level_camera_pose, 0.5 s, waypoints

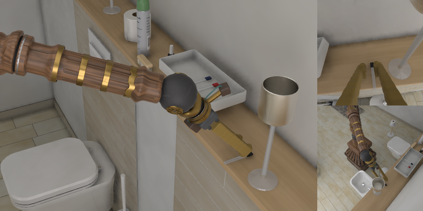R 235 883 1035, 58 75 31, 47 1 -89, 24. Camera 934, 1 59 81, 100 -1 0
R559721509558575531547501411024

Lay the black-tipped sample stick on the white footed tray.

R559723508557577529546500411024
